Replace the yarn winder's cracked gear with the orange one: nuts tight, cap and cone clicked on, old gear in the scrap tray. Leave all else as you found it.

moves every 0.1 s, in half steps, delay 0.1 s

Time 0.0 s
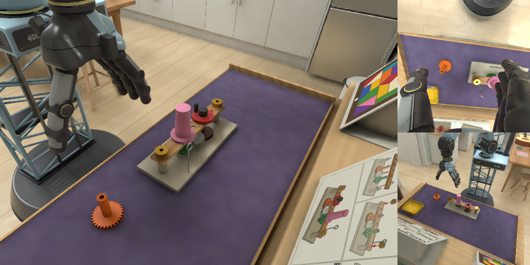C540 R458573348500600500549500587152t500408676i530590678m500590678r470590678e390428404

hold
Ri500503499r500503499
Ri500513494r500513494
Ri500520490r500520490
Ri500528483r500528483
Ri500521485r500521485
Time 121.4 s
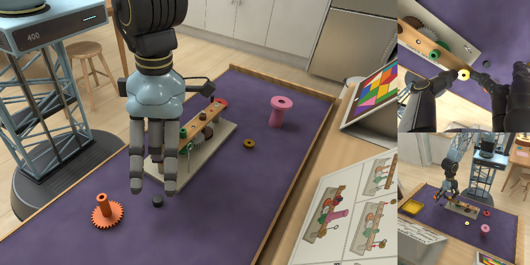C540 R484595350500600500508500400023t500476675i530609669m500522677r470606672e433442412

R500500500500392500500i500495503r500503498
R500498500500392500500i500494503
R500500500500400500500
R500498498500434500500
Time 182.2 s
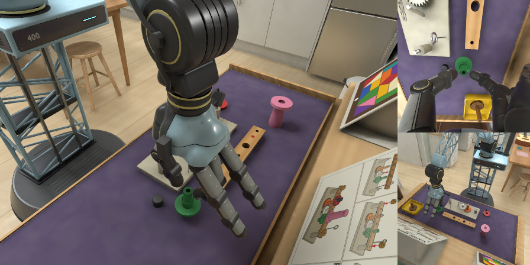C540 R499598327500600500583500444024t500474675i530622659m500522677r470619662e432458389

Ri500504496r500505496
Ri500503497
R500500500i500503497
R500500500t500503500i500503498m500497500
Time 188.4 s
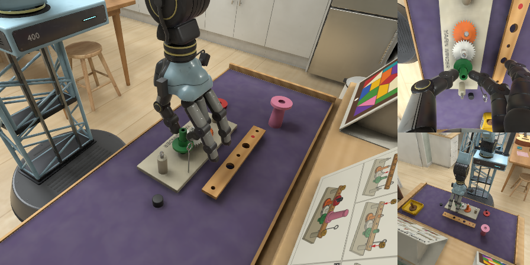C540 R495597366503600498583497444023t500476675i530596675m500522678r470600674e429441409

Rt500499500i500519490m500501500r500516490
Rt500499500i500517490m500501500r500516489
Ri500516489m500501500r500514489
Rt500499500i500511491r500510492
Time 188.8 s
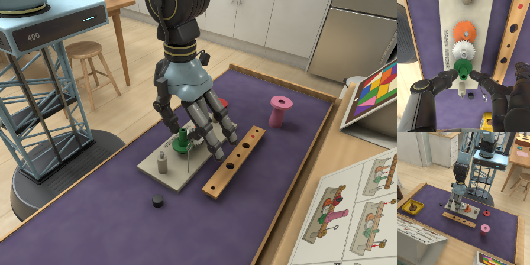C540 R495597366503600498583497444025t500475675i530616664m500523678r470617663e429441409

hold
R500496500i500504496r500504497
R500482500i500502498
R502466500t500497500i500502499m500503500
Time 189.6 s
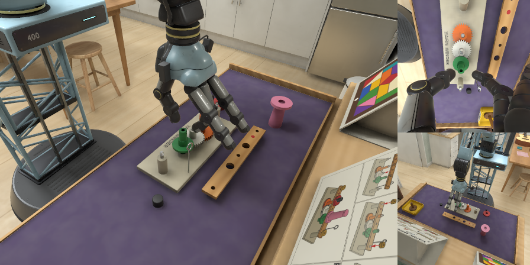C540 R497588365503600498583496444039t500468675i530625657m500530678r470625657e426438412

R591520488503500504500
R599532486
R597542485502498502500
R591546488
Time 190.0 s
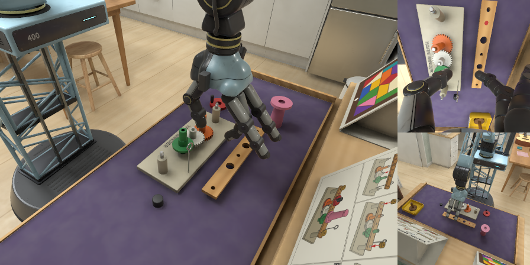C540 R515593363500600499583499444050t500463675i530625657m500536678r470625657e437447409

R568542492
R542534495500500498500
R516518497
hold
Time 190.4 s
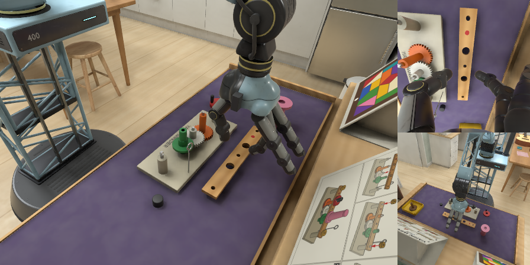C540 R528601361500600500584500445050t500462675i530625657m500536678r470625657e448460405

hold
hold
R500512500t500501500m500499500
R500526500m500497500
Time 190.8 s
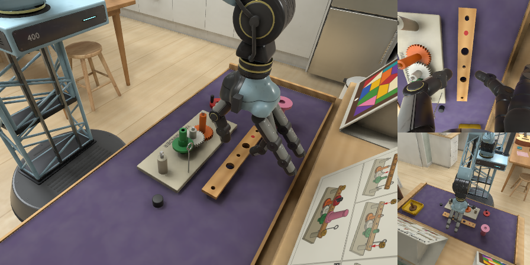C540 R528601361500600500584500445050t500462675i530625657m500536678r470625657e448460405

R502540500t500508499i500497503m500488498r500497502
R500542498t500502500i500499500m500499500r500500499
R500536498t500507499i500499501m500491498r500498502
R500522500t500498501i500502498m500505501r500502498
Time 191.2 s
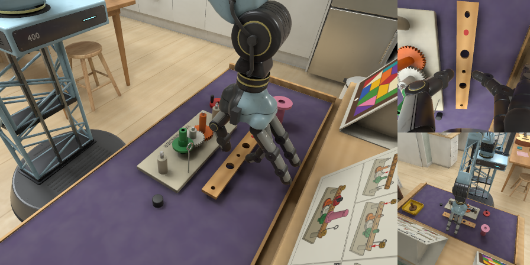C540 R528609361500600500584500445040t500466675i530623659m500530677r470623658e450463403

R500510500m500504501
hold
Ri500503498
Rt500504500i500503497m500496500
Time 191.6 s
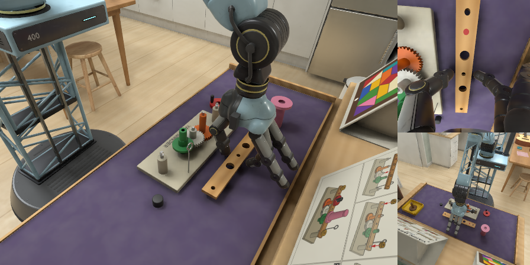C540 R528611361500600500584500445044t500465676i530622659m500533678r470620661e451465403

Rt500505500i500502498
Rt500505500m500495500
Rt500505500m500496500
Rt500504500m500496500
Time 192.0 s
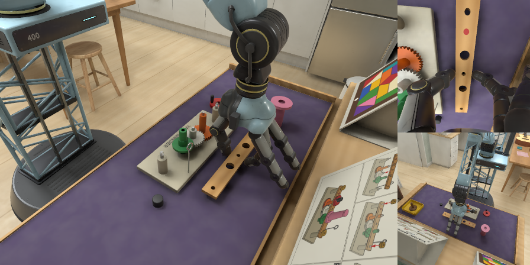C540 R528611361500600500584500445034t500470676i530625657m500528678r470619662e451465403

Rt500505498i500498502m500493498r500504496
Rt500512496i500493506m500482494r500501499
Rt500518493i500493506m500472489r500497502
Rt500518494i500492506r500495504
Rt500519494i500492506m500472489r500495504
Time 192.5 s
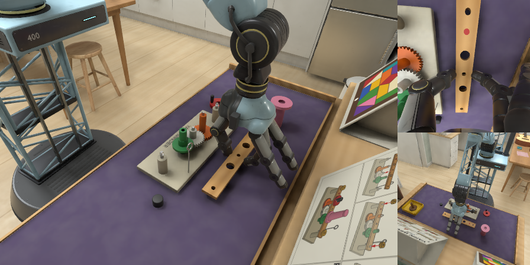C540 R528611361500600500584500445030t500472675i530620661m500526677r470616664e451465403

Ri500492506r500497502
Rt500518494i500492505r500498501
Ri500492505r500498501
R500492500i500492505r500496502
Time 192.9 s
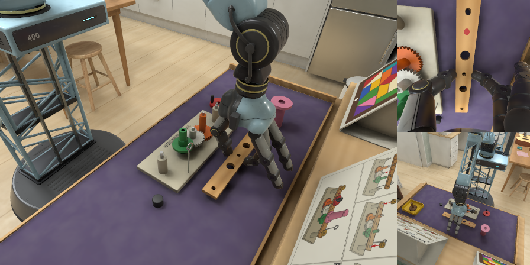C540 R528611361500600500584500445029t500473675i530610668m500526677r470609669e451465403

R500476500i500492505r500495503
R496450503i500493504r500494503e478474504
R492424503r500494503
R485406507
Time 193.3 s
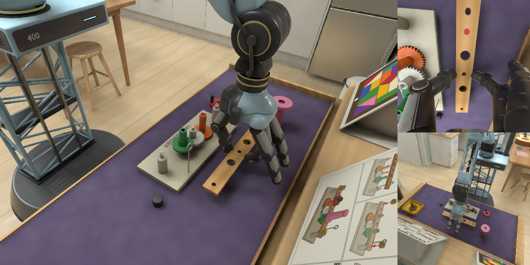C540 R528606361500600500584500445029t500473675i530601674m500526677r470604672e449462403

R474400513i500498501r500495502
R459410519
R443424524r500495502
R430450531
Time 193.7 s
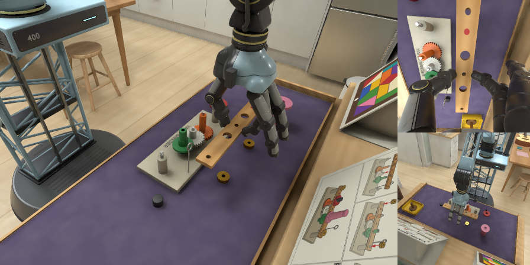C540 R521585364501600499584499445029t500473675i530598675m500526677r470597675e437446410

R423476536
R423508534
R430534531
R447546524
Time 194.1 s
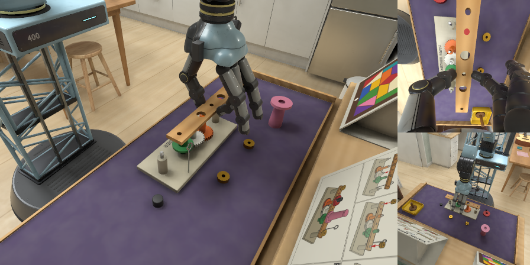C540 R508581370501600499584499445029t500473675i530598675m500526677r470595676e429438414

R470544513
R487532506
hold
hold
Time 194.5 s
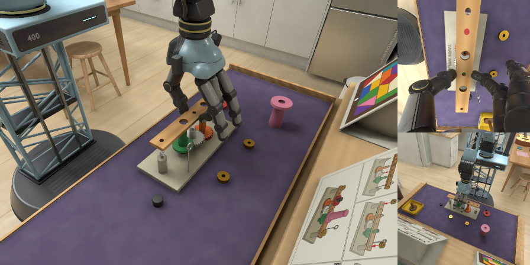C540 R500590374500600500584499445029t500473675i530598676m500526677r470595676e429439414

hold
hold
R500500500500502500500
R500504500
R500510500
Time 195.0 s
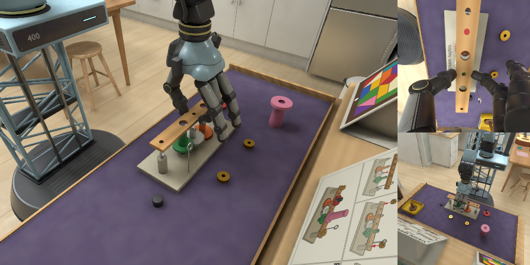C540 R500590374500600500583500444029t500473675i530598676m500526677r470595676e429439414

R500512500
R500512500498500500500
R500510500
R500512500
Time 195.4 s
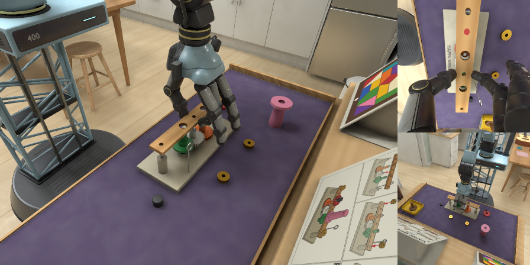C540 R500592374500600499583500444029t500473675i530598676m500526677r470595676e430439414

R500512500
R500512500
R500510500
R500512500
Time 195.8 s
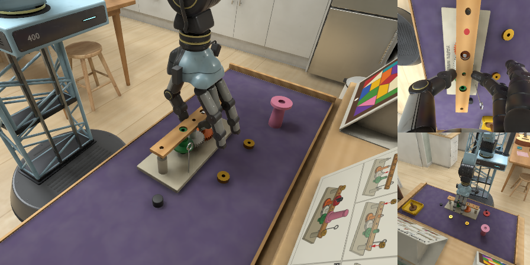C540 R500595374500600499583499444029t500473675i530598676m500526677r470595676e432441413

R500512500
R500512500
R500512500
R498512500
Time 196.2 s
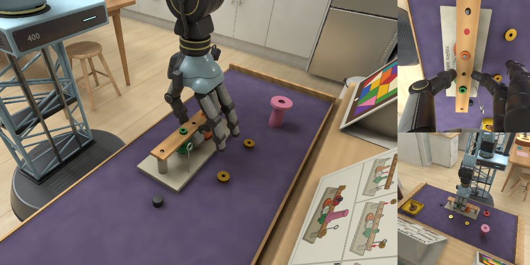C540 R500598374500600499583499444029t500473675i530598676m500526677r470595676e433442412

R500512500
R500510500
R500506500
hold
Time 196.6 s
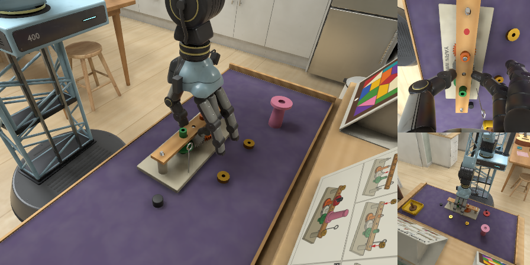C540 R500600374500600499583499444029t500473675i530598676m500526677r470595676e434443412

hold
Rt500515495m500476491
Rt500506498m500489497
Rt500499500m500500501
Rm500501500
hold
R500502500t500499500m500500499
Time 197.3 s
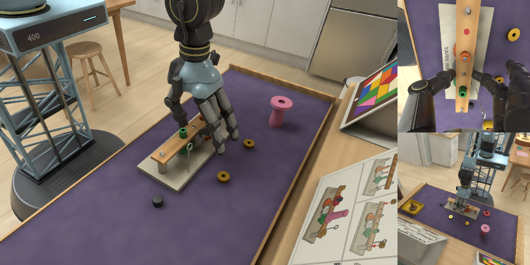C540 R500600374500600499583499444034t500471675i530598676m500528678r470595676e434443412

Rt500498500m500501500
Rt500494500i500506497m500505500r500507497
Rt500493500i500515491m500506500r500518490
Rt500496500i500516490m500504500r500520488
Ri500514490r500518488
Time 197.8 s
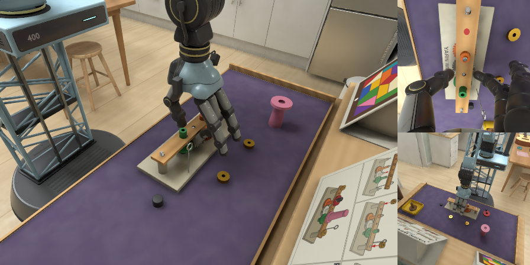C540 R500600374500600499583499444044t500465676i530607670m500533678r470606670e434443411

Ri500513490r500513490
Ri500510492r500509493
Ri500507494
Rr500503498
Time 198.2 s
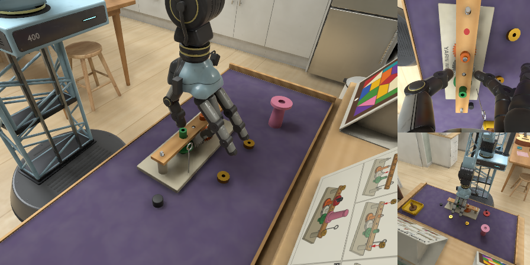C540 R500600374500600499583499444045t500465676i530623659m500533678r470624658e434443411

R500498500i500502498r500501499
R500484500
R500466500
R505456491500506500500t500501500m500498500
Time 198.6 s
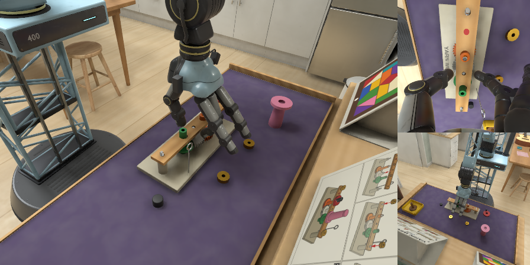C540 R500598374500600499583499444045t500465676i530624657m500533678r470622659e433443412

R514458477500512500500t500507499i500496503m500489498r500501499
R529474456502524500500t500501500i500501500m500499500r500503497
R540490440502534500500r500505496
R547506431502540500500
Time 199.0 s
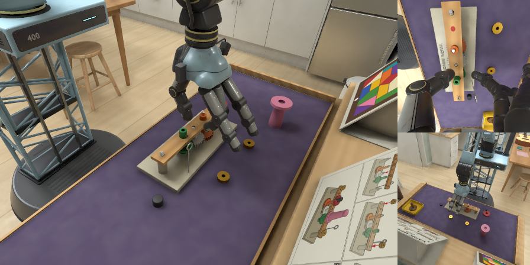C540 R505591366500600499573499432039t500467675i530625657m500530677r470621660e433443412

R551516430500540500500r500504496
R549526430500538500500r500501499
R547536433500538500500
R535544447500530500500
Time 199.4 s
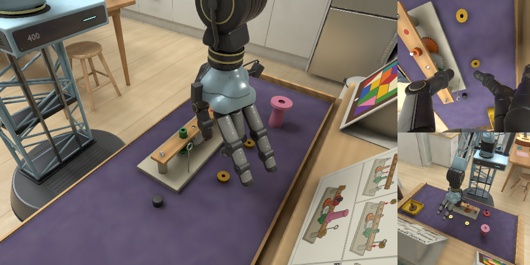C540 R515596351499600500551501414042t500466675i530625656m500532678r470625657e443454405

R523542468500518498500
R509526484498508498500
R503510493
hold
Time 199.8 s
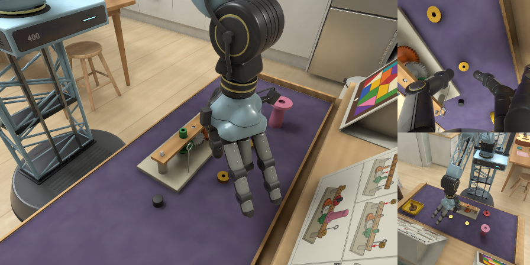C540 R519602347499600500544501410042t500466675i530625656m500532678r470625657e447460402

hold
R498512500
R498526502m500499500
R498540502t500503500i500497502m500494499r500498502
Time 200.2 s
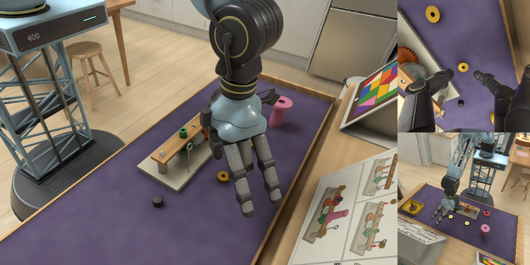C540 R518603347500600500544500410042t500466675i530625656m500532678r470625657e448461403

R500542500500500498500t500501500i500499500m500499500r500499500
R500536500t500501500i500501500m500498500
R500524500t500506499i500497503m500492498r500498502
Rt500501500i500501500m500499500r500503497
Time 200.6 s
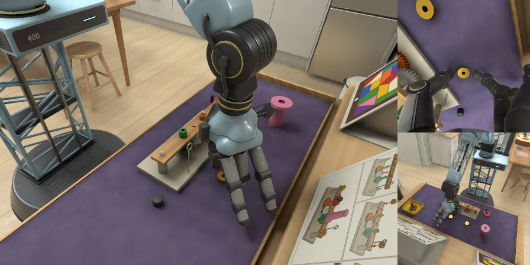C540 R518612347500600500544500410035t500468675i530624657m500527677r470620661e450465400

Rm500502501r500504497
Rt500498501r500505496
R500500500t500502501m500498501
Rt500504500m500496500r500502498
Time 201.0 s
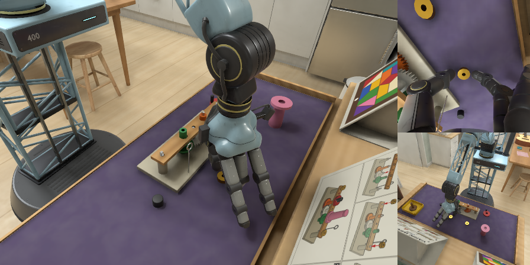C540 R519612347500600500544500410036t500469676i530625657m500528678r470624658e450465400

Rt500505500m500495500
Rt500505500m500495500
Rt500505500m500496500
Rt500501500m500497499r500502498
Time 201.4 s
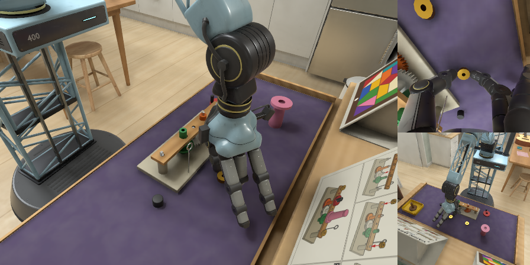C540 R519612347501600500544500410026t500474676i530625657m500523678r470622659e450465400

Rt500504498i500497502m500491497r500499500
Rt500509496i500493506m500485494r500496504
Rt500511496i500493506m500484494r500493506
Rt500511496i500492506m500484494r500493505
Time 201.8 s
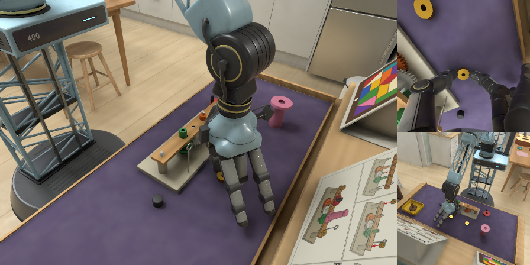C540 R519612347500600500544500410023t500475675i530619662m500521677r470617663e450465400

Rt500511497i500492506r500493505
Ri500492506r500493505
Ri500492505r500493505
R500490500i500492505r500494504
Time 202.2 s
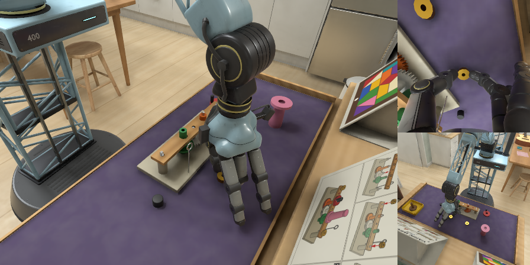C540 R519612347501600500544500410022t500476675i530611668m500521677r470610669e450465400

R500474500r500498501
R496450501500498500500i500494503r500501499
R490424502500496500500i500495503r500499500
R482406501500492500500i500495502r500497502
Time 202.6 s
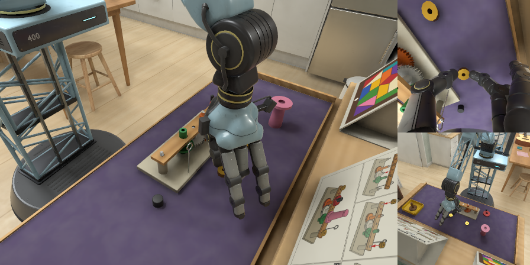C540 R518605347501600500545499410022t500476675i530602673m500522677r470606671e449462402

R470400503500486500500i500496502r500495502
R454408504500478502500
R440420505500470502500i500496502r500498501
R429440502500466502500i500497501r500495502e429446502
